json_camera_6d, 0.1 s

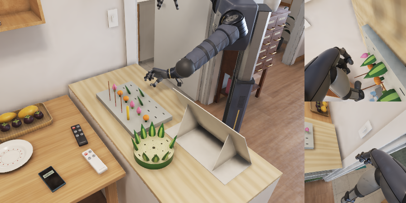R 101 -596 1633, -1 80 60, -100 -5 4, 96, tips 15 -12 123, 21 106 124, 4 106 125, -13 107 122, -28 104 102. L -32 -110 1555, -79 57 -25, 57 51 -64, 29, tips 16 -17 107, 16 -77 108, 6 -44 74, -10 -40 66, -21 -39 59. Base. Camera 959, 2 -80 -60
{"right": {"position": [0.101, -0.596, 1.633], "rotation": [-0.060, 0.599, -0.798, -0.998, -0.047, 0.039], "gripper": 0.096, "thumb": [0.015, -0.012, 0.123], "index": [0.021, 0.106, 0.124], "middle": [0.004, 0.106, 0.125], "ring": [-0.013, 0.107, 0.122], "little": [-0.028, 0.104, 0.102]}, "left": {"position": [-0.032, -0.110, 1.555], "rotation": [0.237, 0.644, 0.728, 0.572, 0.513, -0.640], "gripper": 0.029, "thumb": [0.016, -0.017, 0.107], "index": [0.016, -0.077, 0.108], "middle": [0.006, -0.044, 0.074], "ring": [-0.010, -0.040, 0.066], "little": [-0.021, -0.039, 0.059]}, "base": [0.000, 0.000, 0.000]}

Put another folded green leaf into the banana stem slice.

{"right": {"position": [0.101, -0.596, 1.632], "rotation": [-0.060, 0.599, -0.798, -0.998, -0.048, 0.039], "gripper": 0.096, "thumb": [0.015, -0.012, 0.123], "index": [0.021, 0.106, 0.124], "middle": [0.004, 0.106, 0.125], "ring": [-0.013, 0.107, 0.122], "little": [-0.028, 0.104, 0.102]}, "left": {"position": [-0.029, -0.115, 1.555], "rotation": [0.235, 0.645, 0.727, 0.574, 0.512, -0.640], "gripper": 0.028, "thumb": [0.016, -0.017, 0.106], "index": [0.016, -0.077, 0.108], "middle": [0.006, -0.044, 0.074], "ring": [-0.010, -0.040, 0.066], "little": [-0.021, -0.039, 0.059]}, "base": [0.000, 0.000, 0.000]}
